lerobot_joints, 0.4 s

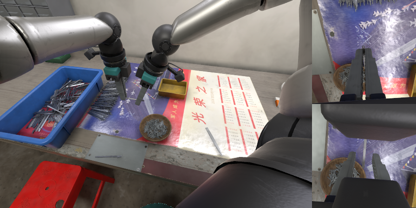R joints -47 128 29 120 100 -36 6, 402 -179 877, 25 28 -93, 71 -70 -1, 29. L joints 97 -13 -107 52 107 -80 -72, 446 -134 877, 0 0 -100, 71 -70 0, 3. Torso joints 174. Camera 77 -43 1223, 57 -36 -74, -54 -84 0
{"right_j1.pos": -46.9, "right_j2.pos": 127.7, "right_j3.pos": 29.0, "right_j4.pos": 119.7, "right_j5.pos": 100.4, "right_j6.pos": -35.7, "right_j7.pos": 6.0, "right_grip.pos": 36, "left_j1.pos": 97.2, "left_j2.pos": -12.7, "left_j3.pos": -106.6, "left_j4.pos": 51.8, "left_j5.pos": 107.0, "left_j6.pos": -80.3, "left_j7.pos": -72.3, "left_grip.pos": 4, "t1.pos": 174.2}

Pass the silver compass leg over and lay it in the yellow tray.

{"right_j1.pos": -47.1, "right_j2.pos": 127.7, "right_j3.pos": 28.9, "right_j4.pos": 119.6, "right_j5.pos": 100.1, "right_j6.pos": -35.5, "right_j7.pos": 6.1, "right_grip.pos": 1, "left_j1.pos": 97.1, "left_j2.pos": -12.7, "left_j3.pos": -106.6, "left_j4.pos": 51.8, "left_j5.pos": 107.0, "left_j6.pos": -80.3, "left_j7.pos": -72.3, "left_grip.pos": 0, "t1.pos": 174.2}
